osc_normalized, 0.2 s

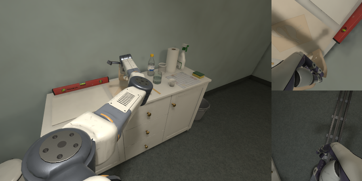R 476 -219 297, 0 72 -70, 35 -66 -67, 36, tips 21 44 80, 21 98 126, 4 93 125, -10 40 66, -22 39 60. L 576 850 288, 48 88 -5, 5 3 100, 0, tips 14 -41 126, 25 -49 125, 4 -50 120, -10 -40 65, -21 -39 58. Base. Head 52 35. Camera 104 69 684, 50 65 -57, 79 -62 0

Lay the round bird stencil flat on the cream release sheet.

[0.000, 0.000, 0.000, 0.000, 0.000, 0.000, 0.24, 0.000, 0.000, 0.000, 0.000, 0.000, 0.000, 0.000, 0.000, 0.000, 0.000, 0.000, 0.000, 0.000, 0.000, 0.000, -0.037, -0.067, -0.063, -0.038, 0.052, -0.014, 1.00, 0.000, 0.000, 0.000, 0.000, 0.000, 0.000, 0.000, 0.000, 0.000, 0.000, 0.000, 0.000, 0.000, 0.000, 0.000, 0.000, 0.000, 0.000, 0.000, 0.000]
